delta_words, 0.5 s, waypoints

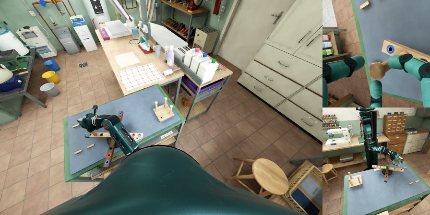R -449 609 271, -66 75 1, 71 62 -33, 40, tips 0 -28 152, 24 14 152, -25 14 152. Base. Camera 793, 0 82 57, 100 0 0

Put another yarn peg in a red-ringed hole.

R right 56 up 20 away 19 cw 2 close 1t500501500i501500500m500500500 B500500500
